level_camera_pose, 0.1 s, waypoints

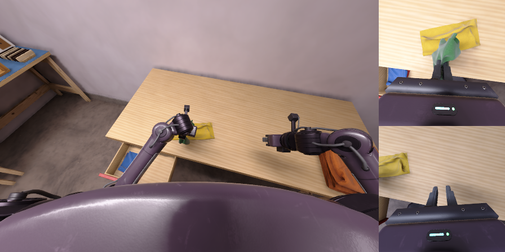R 371 540 259, 0 89 46, 100 0 0, 20. L -24 589 328, 1 93 37, 97 8 -23, 4. Base. Head 0 58. Camera 1574, 0 85 53, 100 0 0
R593635315500589546600500500020 L494647332501593537597508477004 B500500500 E500500

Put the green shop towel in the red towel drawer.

R593635315500589546600500499020 L494648325501593537597508477000 B499500500 E502499
